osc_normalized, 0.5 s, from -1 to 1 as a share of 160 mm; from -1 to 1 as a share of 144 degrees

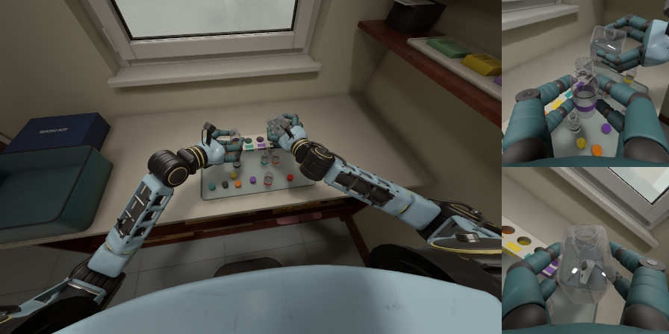R 550 -176 193, 95 17 -27, 29 -81 51, 50, tips 19 -33 131, 19 33 131, -19 33 131, -19 -33 131. L 488 -15 206, 60 -71 -37, -76 -65 0, 23, tips 19 18 130, 19 -21 130, -19 -22 130, -19 21 130. Base. Head -8 56. Camera 123 -11 603, 55 -8 -83, -14 -99 0

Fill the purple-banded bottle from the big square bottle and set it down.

[-0.087, 0.321, 0.200, -0.191, 0.023, 0.122, 0.37, 0.000, 0.000, 0.000, 0.000, 0.000, 0.000, 0.000, 0.000, 0.000, 0.000, 0.000, 0.000, 0.002, 0.001, 0.003, 0.000, 0.000, 0.000, 0.86, 0.001, 0.007, 0.003, 0.000, 0.000, 0.000, 0.000, 0.000, 0.000, 0.000, 0.000, 0.000, 0.000, 0.000, 0.000, 0.000, 0.000]
